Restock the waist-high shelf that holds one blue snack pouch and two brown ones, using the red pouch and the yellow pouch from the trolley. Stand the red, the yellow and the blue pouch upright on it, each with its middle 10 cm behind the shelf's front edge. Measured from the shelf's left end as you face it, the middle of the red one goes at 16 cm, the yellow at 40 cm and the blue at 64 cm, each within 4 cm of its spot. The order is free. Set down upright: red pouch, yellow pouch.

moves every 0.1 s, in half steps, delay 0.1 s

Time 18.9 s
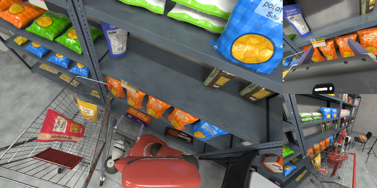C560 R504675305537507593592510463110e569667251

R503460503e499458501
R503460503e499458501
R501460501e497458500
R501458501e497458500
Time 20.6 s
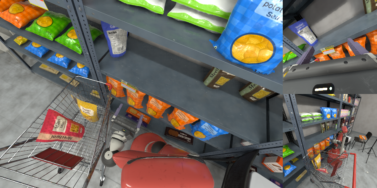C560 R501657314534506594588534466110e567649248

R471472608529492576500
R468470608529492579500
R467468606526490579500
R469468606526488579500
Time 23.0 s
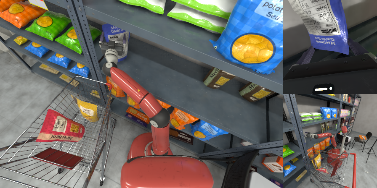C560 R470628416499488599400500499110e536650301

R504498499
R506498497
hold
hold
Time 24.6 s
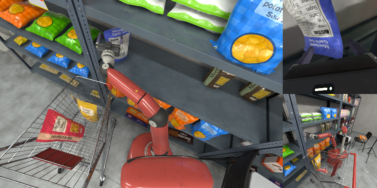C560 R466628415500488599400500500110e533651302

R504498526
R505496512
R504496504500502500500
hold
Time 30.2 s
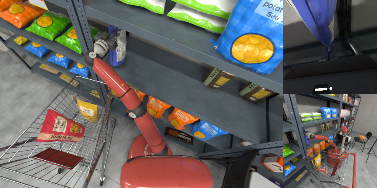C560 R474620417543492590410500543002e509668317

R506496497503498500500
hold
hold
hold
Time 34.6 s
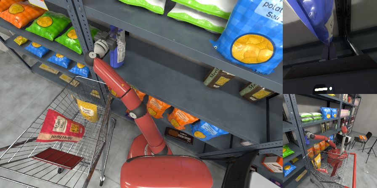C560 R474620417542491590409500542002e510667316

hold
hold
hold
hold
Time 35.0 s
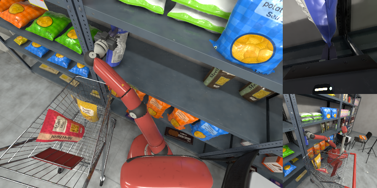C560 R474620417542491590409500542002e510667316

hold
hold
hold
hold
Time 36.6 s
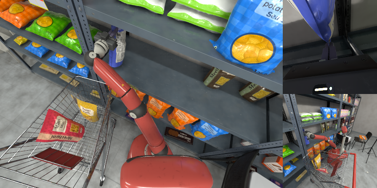C560 R474620417542491590409500542002e510667316

hold
hold
hold
hold
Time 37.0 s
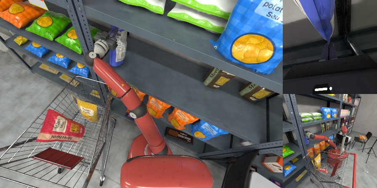C560 R474620417542491590409500542002e510667316

hold
hold
hold
hold
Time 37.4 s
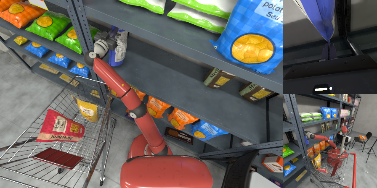C560 R474620417542491590409500542002e510667316

hold
hold
hold
hold
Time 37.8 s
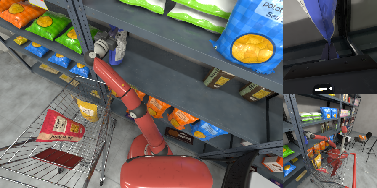C560 R474620417542491590409500542002e510667316

hold
R502498490
R501500480
R497502464
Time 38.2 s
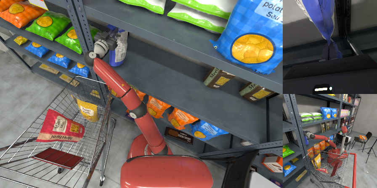C560 R474620416542491590409500542002e510667316

R496504455
R492508450
R491510451
R488514454
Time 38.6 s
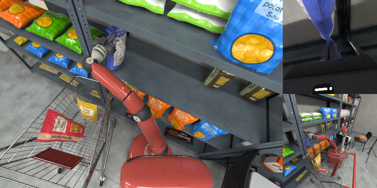C560 R473621408542490590409500542002e515661310

R489516458
R489516461
R489516467
R493512474
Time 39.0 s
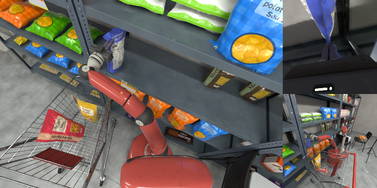C560 R470625399542490590409500542002e517657304

R496506484
R499502493
hold
hold
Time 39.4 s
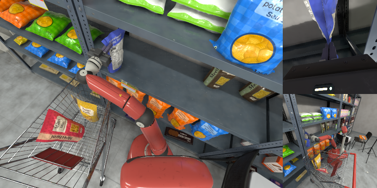C560 R468627395542490590409500542002e518657302

hold
hold
hold
hold
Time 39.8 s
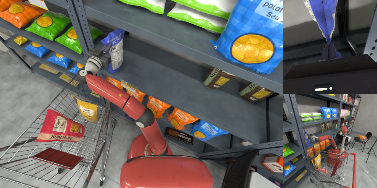C560 R468627395542490590409500542002e518657303

hold
hold
hold
hold
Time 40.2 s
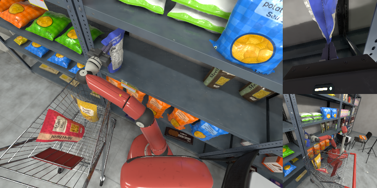C560 R468627395542490590409500542002e518657303

hold
hold
hold
hold
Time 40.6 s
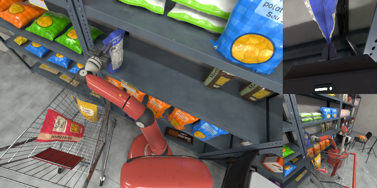C560 R468627395542490590409500542002e518657303

R503498497
hold
hold
hold
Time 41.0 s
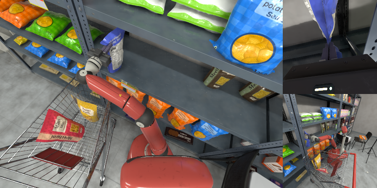C560 R468627395542490590409500542002e518657302

hold
hold
hold
hold
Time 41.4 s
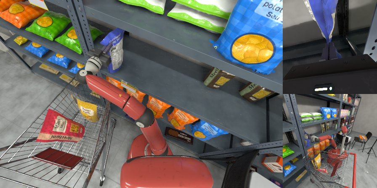C560 R468627395542490590409500542002e518657302

hold
hold
hold
R497498503
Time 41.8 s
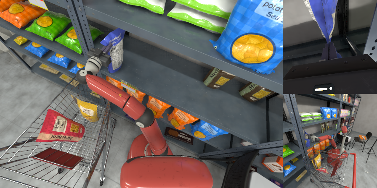C560 R468627395542490590409500542002e518657302

R488500505499500501510
R483500508499500501507
R484500506500500500521
R493500504
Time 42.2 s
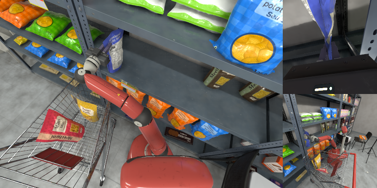C560 R465627396542491590409500542011e515659304

hold
hold
R503498500500500500516
R504498504
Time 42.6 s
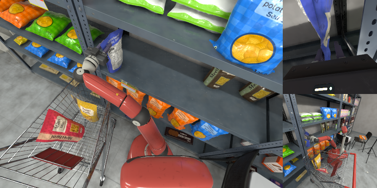C560 R464628397542491590409500542029e513660305

R505498509500500500508
R512498519
R517498528500500500506
R520498533
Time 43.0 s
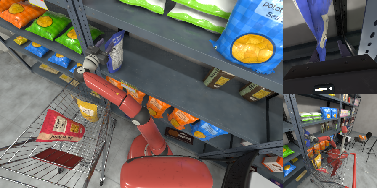C560 R465628399542491590409500542051e513660306

R520498533
R516498526
R513498518
R508498509
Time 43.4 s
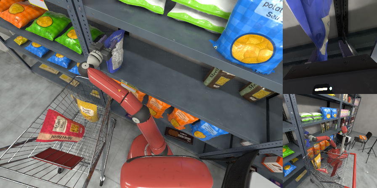C560 R468628406542491590409500542057e513661309

R504498502501500501503
hold
R503498497500500500460
R504498499500500500460
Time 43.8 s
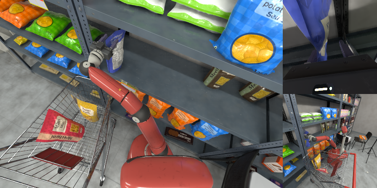C560 R469628407542491590409499542060e513662310

R503498500500500500460
R501498499500500500460
R501498499500500500471
hold
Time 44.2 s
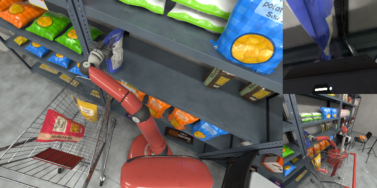C560 R469628408542491590409500542015e513662310

hold
hold
hold
hold
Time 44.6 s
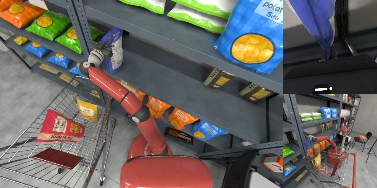C560 R469628408542491590409500543002e513662310

hold
hold
hold
hold
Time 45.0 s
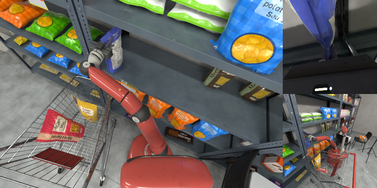C560 R469628408542491590409500543002e513662310

hold
hold
hold
hold
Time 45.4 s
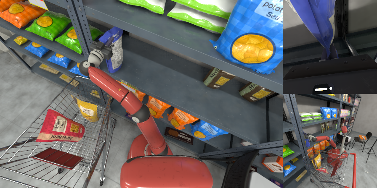C560 R469628407542491590410500543002e513662310

hold
hold
hold
hold
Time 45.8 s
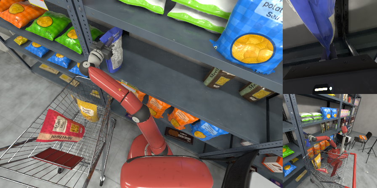C560 R469628407542491590410500543002e513662310

hold
hold
hold
hold
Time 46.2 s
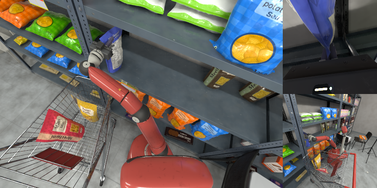C560 R469628407542491590410500543002e513662310

hold
hold
hold
hold
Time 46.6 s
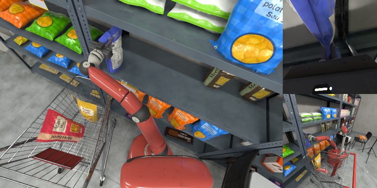C560 R469628407542491590410500543002e513662310

hold
hold
R504492496
R503484494
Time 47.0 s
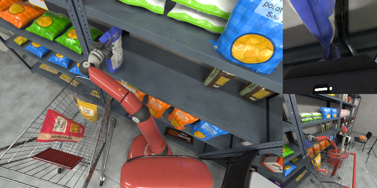C560 R469628407542491590410500543002e513662310

R503472492
R506462489
R526456481500496500500
R549458477501494501500
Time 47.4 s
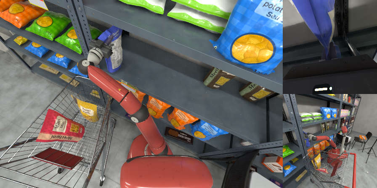C560 R469623406542491590410500543002e512663310

R578470475501492501500
R592488476500488500500
R600496471499488501500
R601498468499488501500
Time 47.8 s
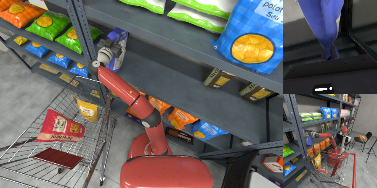C560 R483617402537491593407500537002e529652299

R598500468497488500500
R598500465497488500500
R597498464499488501500
R598498462499488501500
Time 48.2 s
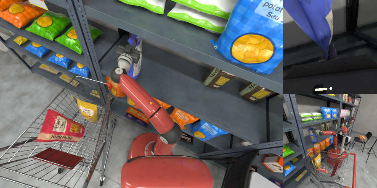C560 R504618395528492596404500528002e547645279

R600498461499488501500
R600498461497488500500
R598500462497488500500
R598500462499488501500
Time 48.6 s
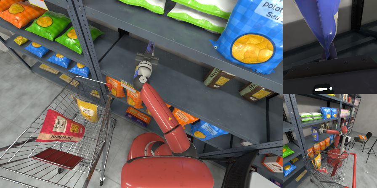C560 R524618387520493598402500520002e559646259

R599498464499488501500
R598498462499488501500
R597500464499488501500
R598500462497488500500
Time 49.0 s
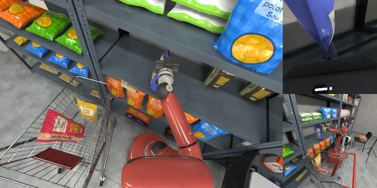C560 R545618378511494599401500511002e570650244

R598498462497488500500
R598498462500488500500
R597500464500488500500
R595500465497488500500
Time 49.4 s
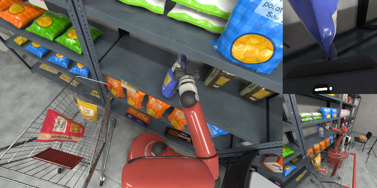C560 R566618370502495600400500502002e587659236

R594502466497488500500
R586508470499490499500e597568509
R555520480500494500500
R524530491500496500500
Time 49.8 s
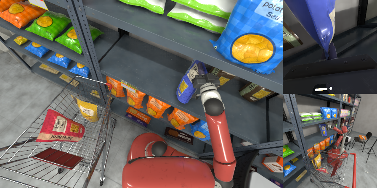C560 R586619362493496600400500493002e610673237

R503530492
R499526487
R496518484
R496514484
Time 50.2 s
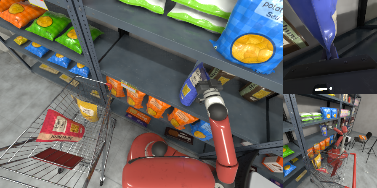C560 R589626360491496600400500491002e614678233

R498510489
R499506493
R499504499
hold
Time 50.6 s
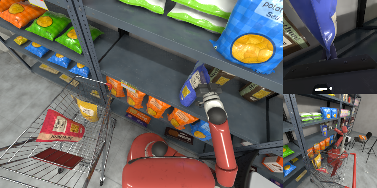C560 R589628357491496600400500491002e614680230

hold
hold
hold
hold
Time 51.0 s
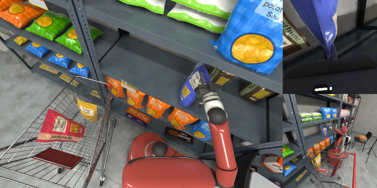C560 R589628356491496600400500491002e614681230

R496502504
R494502505
hold
hold
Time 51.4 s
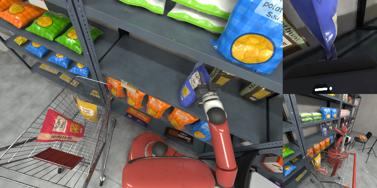C560 R589628357491496600400500491002e614680230

hold
hold
hold
hold
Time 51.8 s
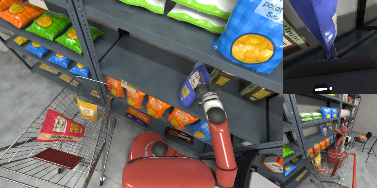C560 R589628357491496600400500491002e614680230

hold
hold
hold
hold
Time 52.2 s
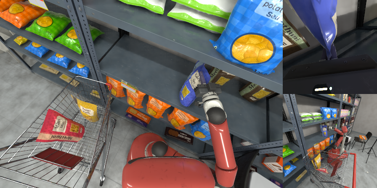C560 R589628357491496600400500491002e614680230

hold
hold
hold
hold
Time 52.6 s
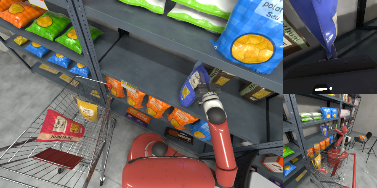C560 R589628357491496600400500491002e614680230

hold
hold
hold
hold
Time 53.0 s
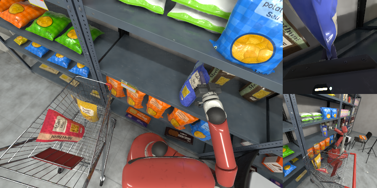C560 R589628357491496600400500491002e614680230

hold
hold
hold
hold
